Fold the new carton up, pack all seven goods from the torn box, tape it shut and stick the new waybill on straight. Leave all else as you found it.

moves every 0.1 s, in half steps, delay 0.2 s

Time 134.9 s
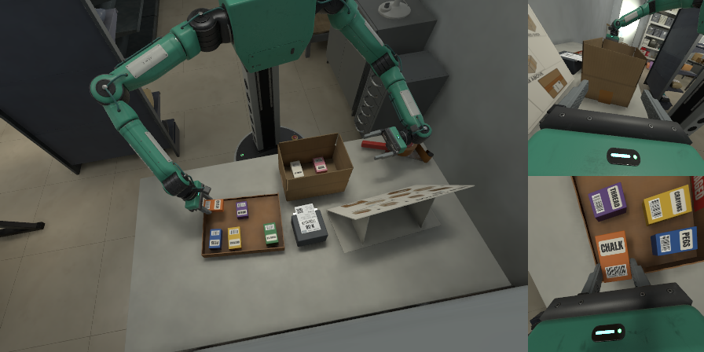C559 R427745362532595500501500400049e361640423 L597727417403508478477494597100e627699516

hold
hold
R499496504
hold
hold
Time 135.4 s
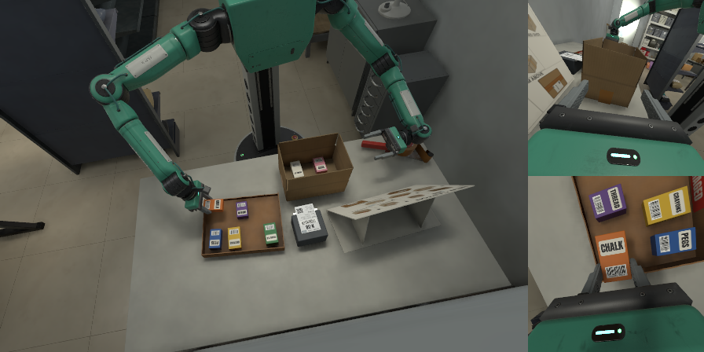C559 R427745362533595501501500400049e361640423 L597727417403508478477493597100e627699516

hold
R525456507500516500500
R553414516500532500500e488466510
R573398522498538501500
R583410526500536500500
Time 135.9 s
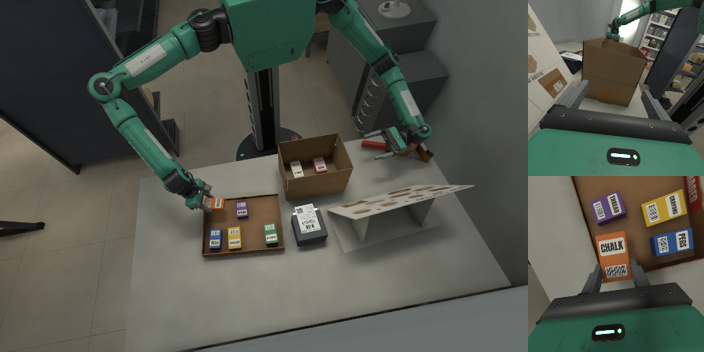C559 R430740363533595498493500400049e360639423 L597727417403508478477493597100e627699516

R591420527500536500500
R598426527500534500500
R600432529500532500500
R603438532500530500500e545484449
R606442533500528500500e560482441
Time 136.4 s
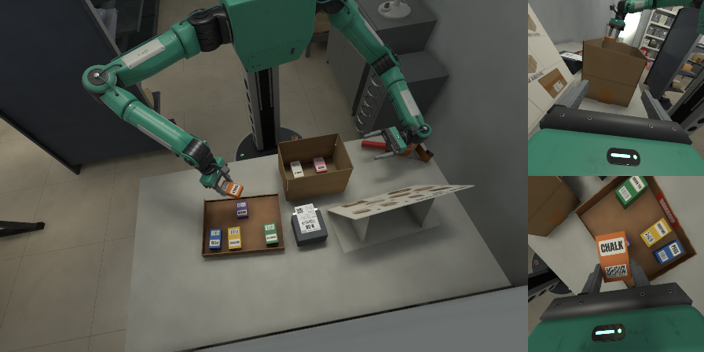C559 R450720369530595488465499406049e361632422 L597727417403508478477493597100e627699516

R608446533501528498500e567482438
R608452533501530498500e579482435
R610456534500530500500e588480432
R610460534498528501500e601482433
R611464536500528500500e615486437
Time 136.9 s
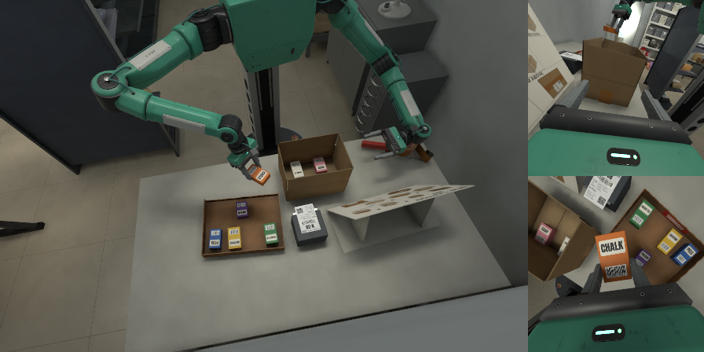C559 R478706376527595481442500419049e376628408 L597727417403508478477493597100e627699516

R613470535499530498500e625490442
R613476535499532498500e629494449
R615480535499532498500e639494457
R615490537500534500500e646502465
R615500537500538500500e653508475
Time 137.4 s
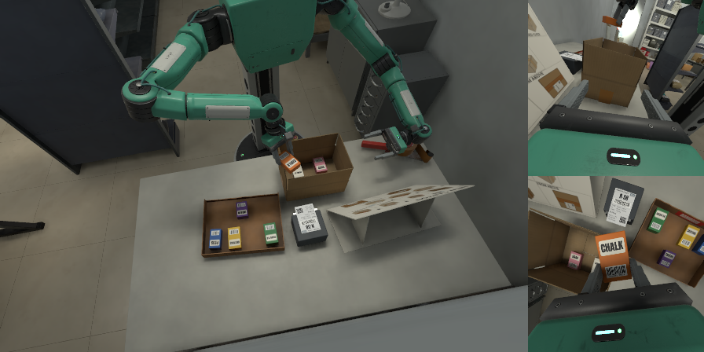C559 R510697386520595474420500440049e405624393 L597727417403508478477494597100e627699516

R611514536500542500500e650516487
R601534533499546498500
R583562528499548498500
R558586518498532499500
R528598509498512499500
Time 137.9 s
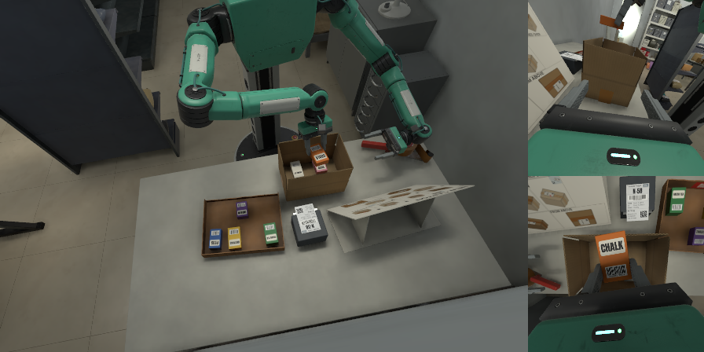C559 R539702395508595469404500473049e443627387 L598727417403508478477494597100e627698516

R512606505e530564510
R509608503e529564512
R513604502e532564516
R515600500e526564517
R516594497e527560519
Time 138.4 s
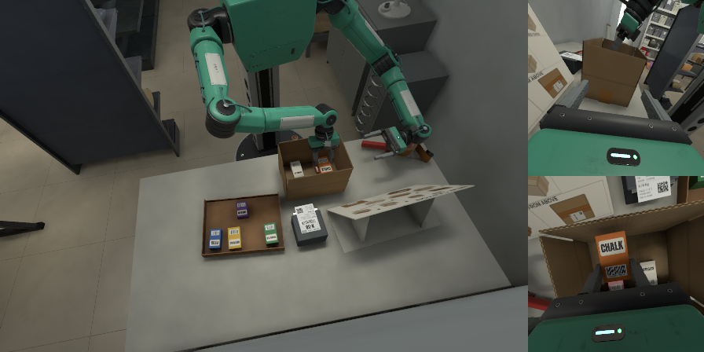C559 R547729397505594468401500483049e459643390 L597727417403508478477494597100e627699516

R515584495e525554520
R511570495e522546518
R505560496e515540516
R500552500e508534514
R498544501e512528513
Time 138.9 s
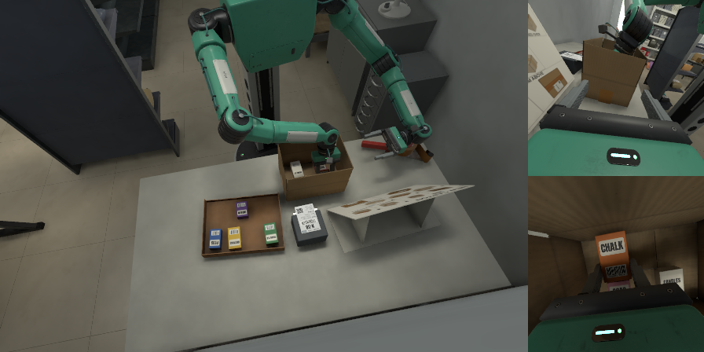C559 R551751396505594468402500483049e466657395 L598727417403508478477494597100e627699516

R497528503
hold
hold
hold
hold
hold
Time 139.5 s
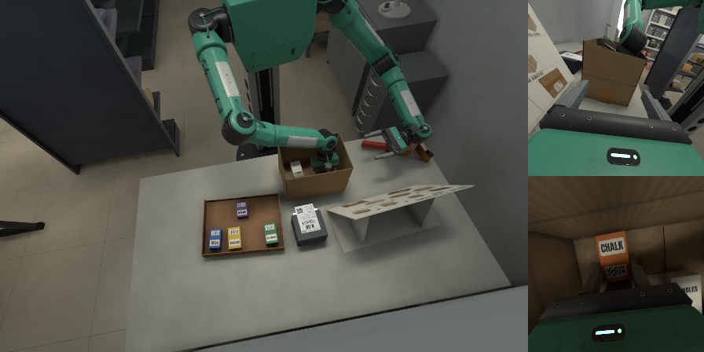C559 R552759396506594468402500482049e468663398 L598727417403508478477494597100e627699516

R498498499
R496498499
hold
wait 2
R498498501500500500510
R498498501500500500509
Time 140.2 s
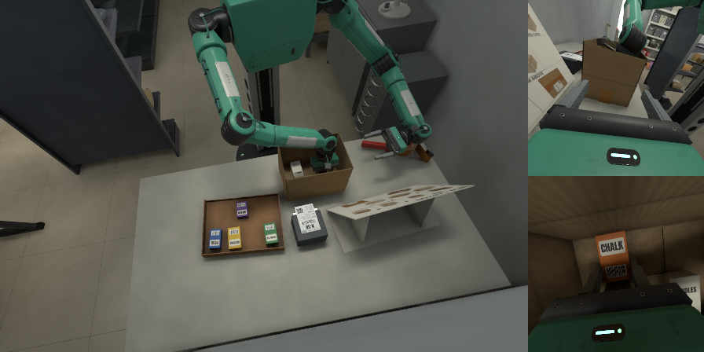C559 R551759396506594468402500482049e467663397 L598727417403508478477494597100e627699516

hold
hold
R498476501
R496440501
R490406503
R477390507
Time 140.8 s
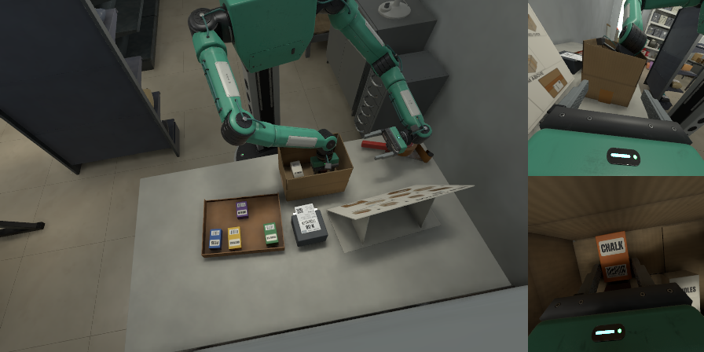C559 R551758396506594468402500482058e467662397 L598727417403508478477494597100e627699516

R470380505e463428473
R470376503e462422476
R473372500e470420482
R475370499e466420485
R467376501
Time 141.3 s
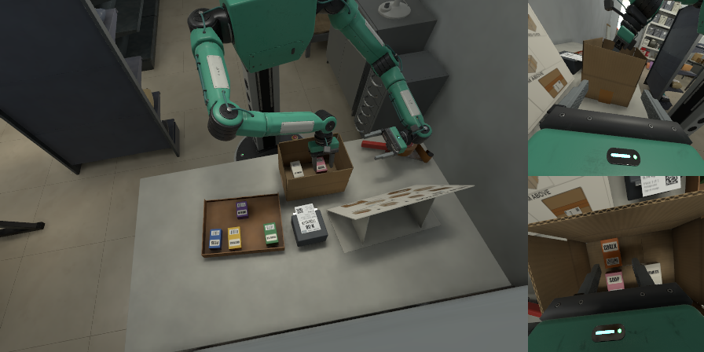C559 R546730396506594467402500482058e459645391 L597727417403508478477494597100e627699516

R450386507
R425408501501502502509
R404432485
R391460470e383470499
R385480457502500499500e375480508
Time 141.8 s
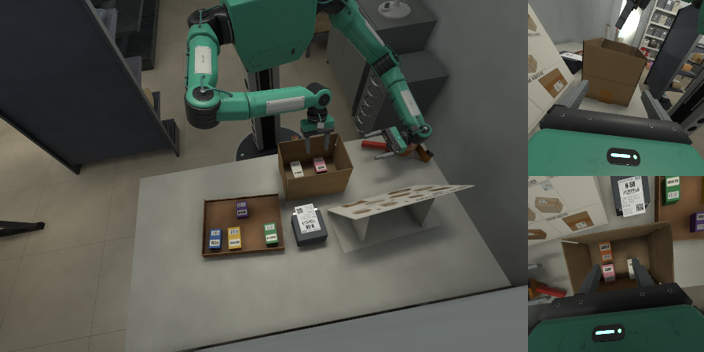C559 R536700397506594467401500483060e445627388 L598727417403508478477494597100e627699516

R386502452
R390516451
R392528453
R392538453e399516532
R395548456e404516535
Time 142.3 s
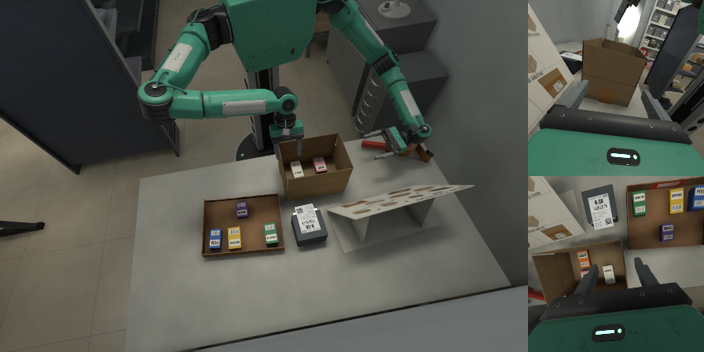C559 R508696386506595468402501483067e414624390 L597727417403508478477494597100e627699516

R400556459 Le498500492
R403566462
R409576467e435532536
R417578472e449526532
R421588480e457532530
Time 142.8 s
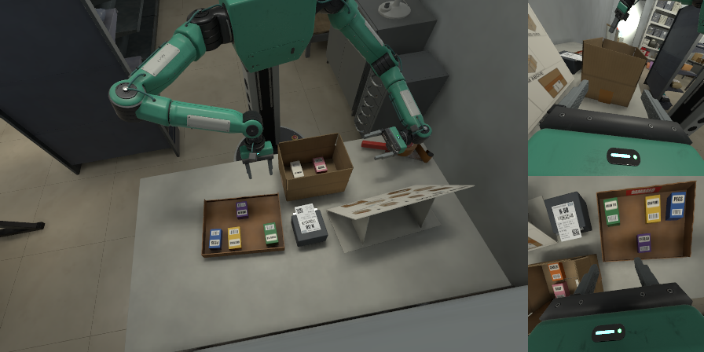C559 R483708375506595468401500483067e389631399 L597727417403508478477494597100e627699516

R425594487e466538527
R433598491e477534519
R449580496
R475540499
hold
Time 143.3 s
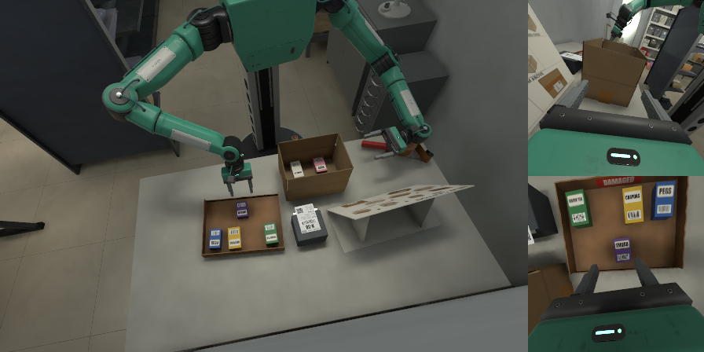C559 R461734368506595468401500483067e378638407 L597727417403508478477494597100e627699516

hold
hold
hold
hold
R502498501
hold
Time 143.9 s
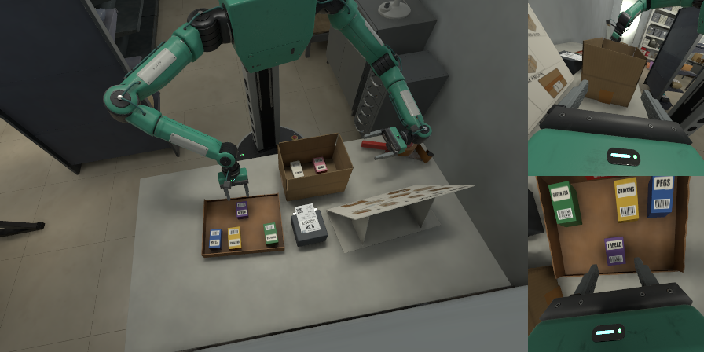C559 R458739368506595468401500483067e377640408 L597727417403508478477494597100e627699516

hold
hold
R500532500500504500500
R502566499500508500500
R500576500500508500500
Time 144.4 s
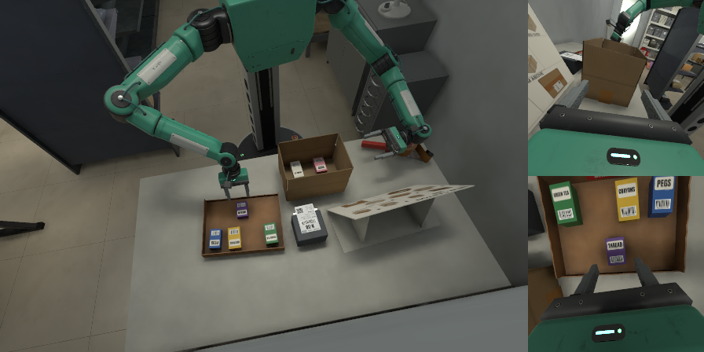C559 R458739368506595468401500483067e377640408 L597727417403508478477494597100e627699516

R500566500e528534488
R498558501498502501500e528528488
R501550502
R501530502
R499510502
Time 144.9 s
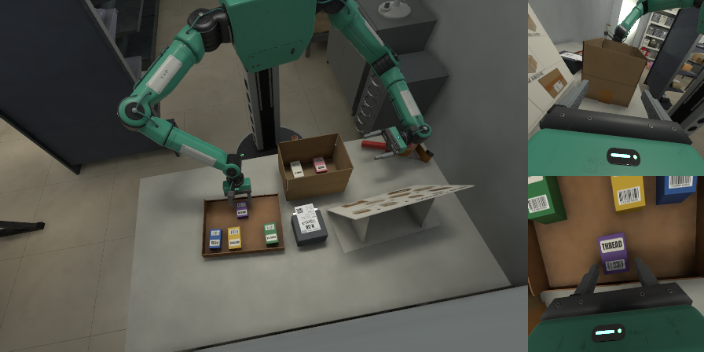C559 R458757367504595468401500488067e383649405 L597727417403508478477494597100e627699516

hold
R499498502500500500475
hold
hold
hold
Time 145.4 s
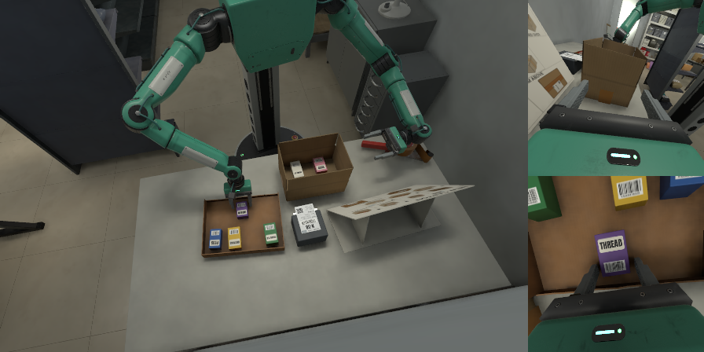C559 R458760368504595468401500488057e385651405 L597727417403508478477494597100e627699516

R499494502
R499480502
R500460500
R500432500
R501418502e479460506
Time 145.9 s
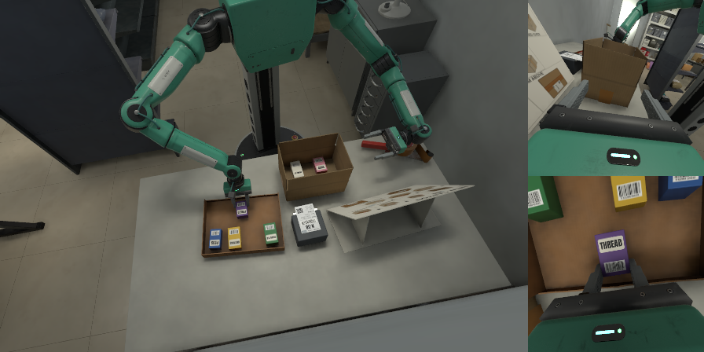C559 R458758368504595468401500488047e384651405 L597727417403508478477493597100e627699516

R499440502e488464501
R499476502e499486498
hold
hold
hold
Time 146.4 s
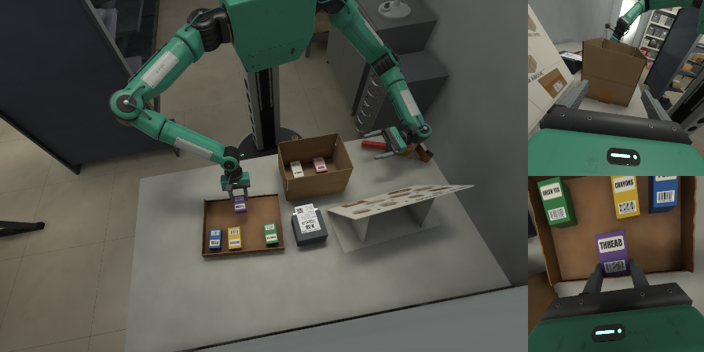C559 R458745368504594467401500488047e380643406 L597727417403508478477494597100e627699516

hold
hold
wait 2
R531460514
R564422525
R582398532e539466470
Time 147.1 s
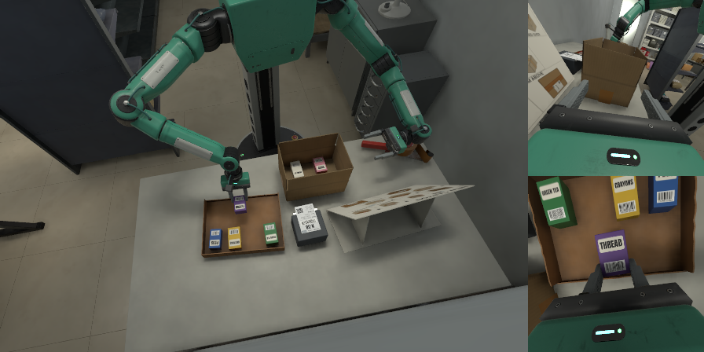C559 R458745368503595468401499488047e380644406 L597727417403508478477493597100e627699516

R580398531e543462469
R577398529e549464469
R577398529500498500500e551460468
R578400531 Le498502494
R580400531500496500500
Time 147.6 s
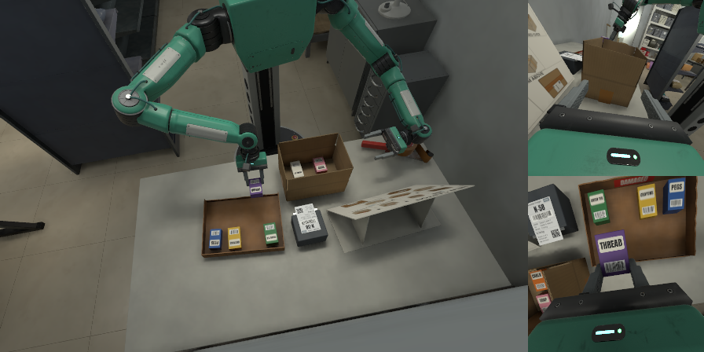C559 R477722374504594467401500488047e388636400 L597727417403508478477494597100e627699516

R584406531
R589416534500496500500
R598432536500496500500
R605452538
R611490542500498500500e618498476
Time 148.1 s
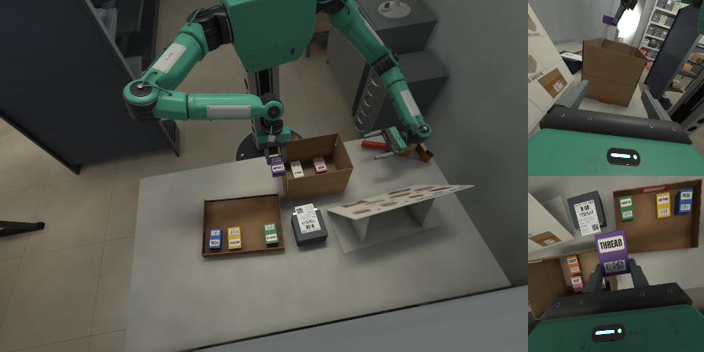C559 R501696383505594467401500485047e406625392 L597727417403508478477494597100e627699516

R608528541e624518482
R596564536499498498500e612540490
R577584529e593554496
R536600516e552564501
R499606504e513566502
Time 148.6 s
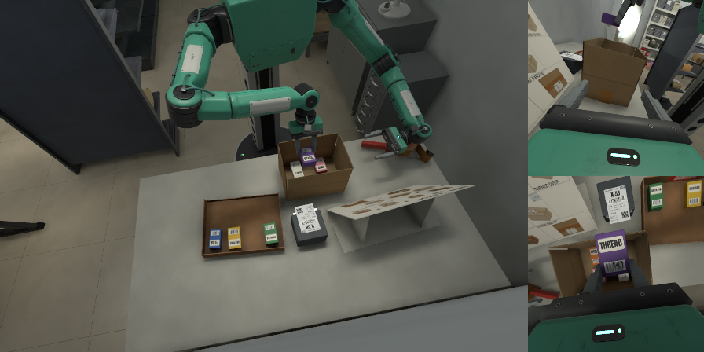C559 R529701393505595468401499483047e436626387 L598727417403508478477494597100e627699516

R479610498e495564504
R474610497e493566506
R479604498e496560507
R480600497e497560509
R481592493e497552509
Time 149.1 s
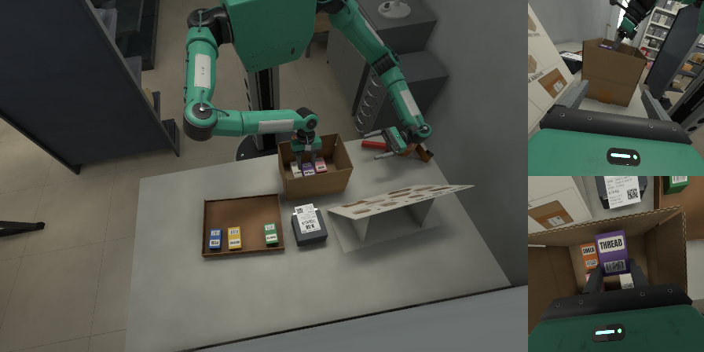C559 R529729394505595468401500483047e442642388 L597727417403508478477494597100e627699516

R480584489e497546509
R485570490
R490560495
R496552499
R498544501
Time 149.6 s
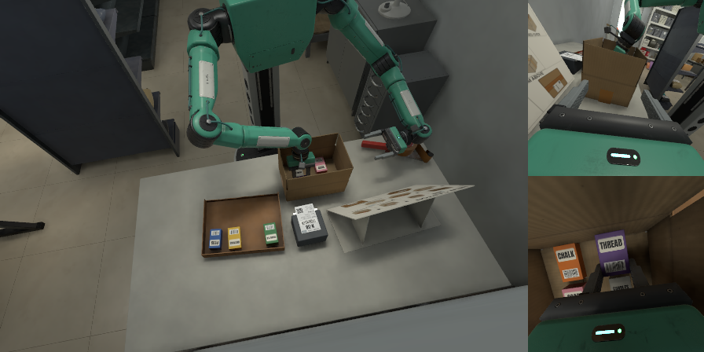C559 R525751391505595468401500483047e441655390 L597727417403508478477494597100e627699516

R497528503
hold
hold
hold
R498498501500500500510
R498498501500500500509
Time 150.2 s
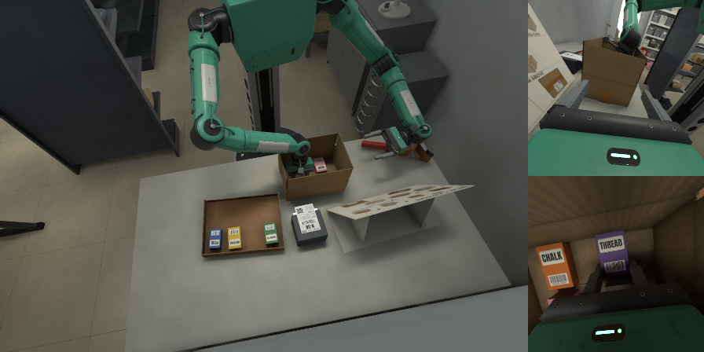C559 R525759391505594468401500483047e442661392 L598727417403508478477494597100e627699516

hold
hold
R499492502
R499460502e498474492
R501424502e492452486
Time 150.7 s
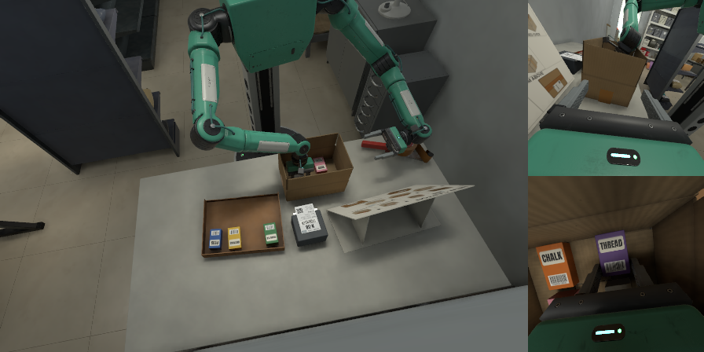C559 R525759391505594468401500483056e442661392 L598727417403508478477494597100e627699516

R511396507e497440484
R519386515e506438486
R525376514e513432488
R524370510e507430489
R521372506e506430492
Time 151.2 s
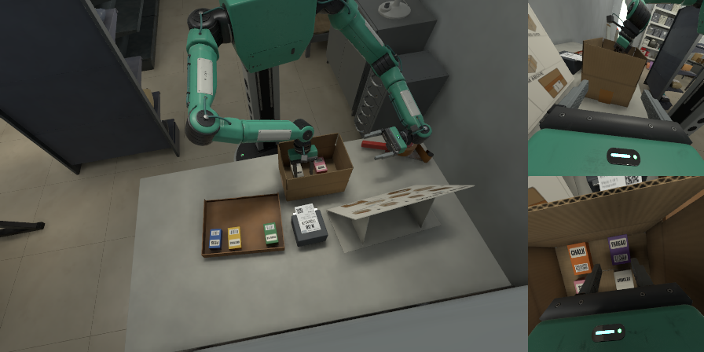C559 R528736393506594468401500483056e441650389 L597727417403508478477494597100e627699516

R513374502502502499500e503432495
R494384479506504500500
R467396453511506503504
R434430432513506502500
R411462426513506500500
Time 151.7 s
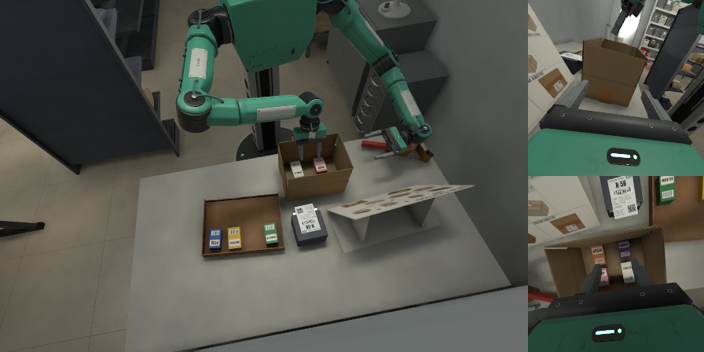C559 R530704391505595470401500485057e441632387 L598727417403508478477494597100e627699516

R397488420513506500500
R394502423511506501500e403500516
R393516427509504502500e412502520
R394524431506504500500
R394532431506504500500
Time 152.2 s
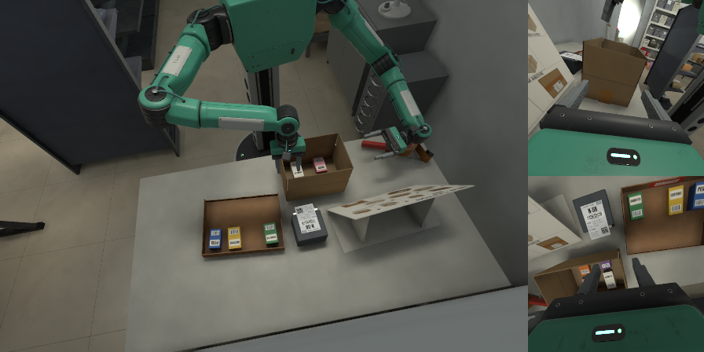C559 R507698371503598481401501490060e416627389 L597727417403508478477494597100e627699516

R392536432506504500500
R393542434506504500500
R394546438507504502500e450518523
R396550439507504502500e460516520
R399552442504502501500e468520518
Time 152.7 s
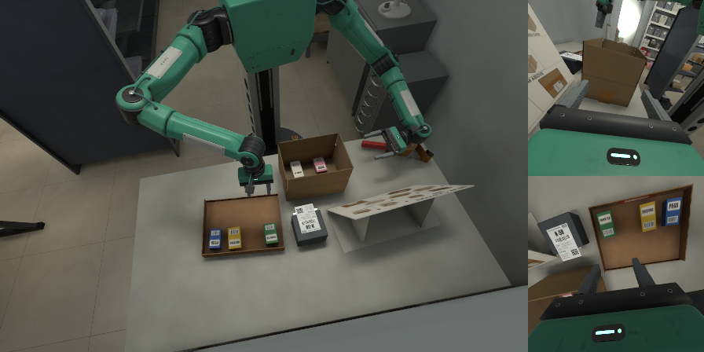C559 R479708353502599487400501493060e396632396 L597727417403508478477494597100e627700516

R398560443504502501500e472524517
R398558445504504501500
R401564446504504501500
R403566447506502500500
R404572451506502500500
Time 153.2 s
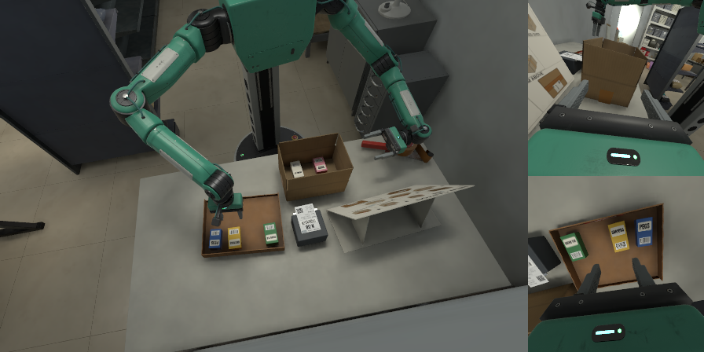C559 R453723338501600492400500496060e387637401 L597727417403508478477494597100e627699516

R410568456504504501500
R442544473
hold
hold
hold
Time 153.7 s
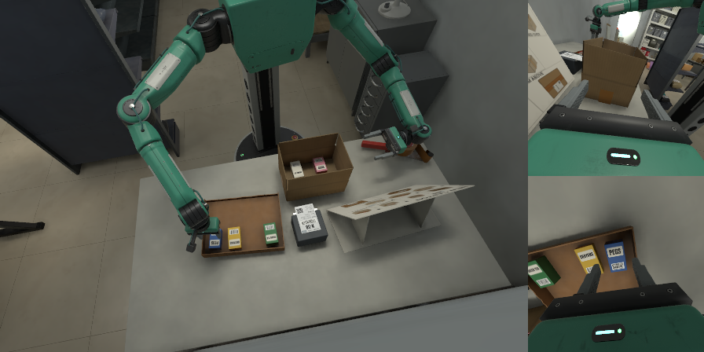C559 R432739327500600497400500498060e387645402 L597727417403508478477493597100e627699516

hold
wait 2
R502498501
hold
R501498502
hold
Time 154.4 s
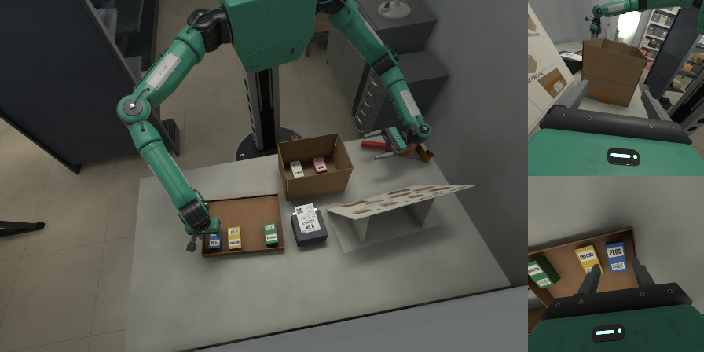C559 R433738327500600496400500498060e387645402 L597727417403508478477494597100e627699516

hold
R501532502500502500500
R502566501500504500500
R502578501500504500500
R502566499
R501558502
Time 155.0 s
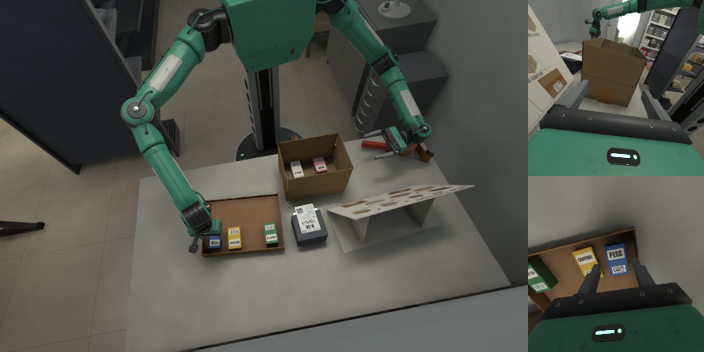C559 R433745327500600497400500500060e390649401 L597727417403508478477494597100e627699516

R501550502
R499530502
hold
hold
R501496502500502500481
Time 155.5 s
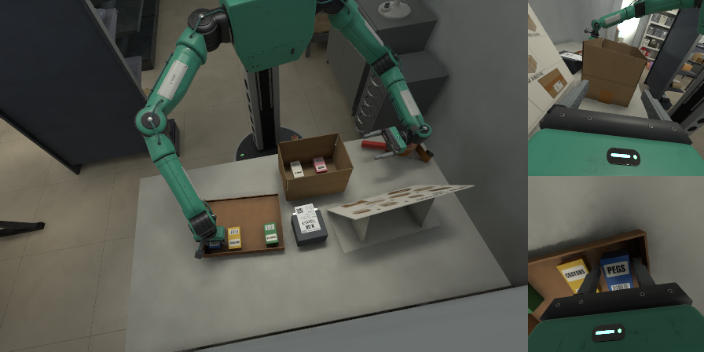C559 R433760327500600497400500500060e396657400 L597727417403508478477494597100e627699516

R501498502
hold
hold
R499496502
R499480502500500500495
R501458502e491474498
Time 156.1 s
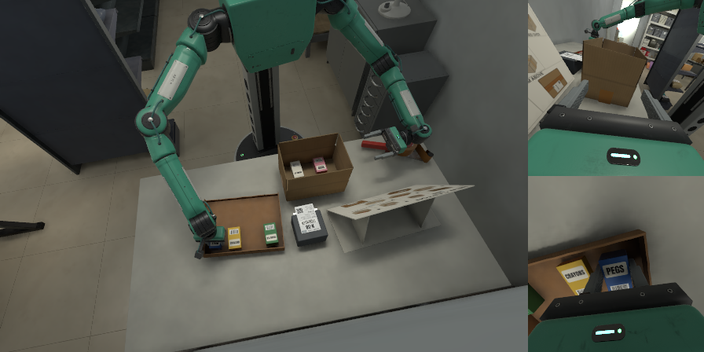C559 R433760327500600497400500501045e396657400 L597727417403508478477494597100e627699516

R501430502e484458496
R499416502
R499438502
hold
hold
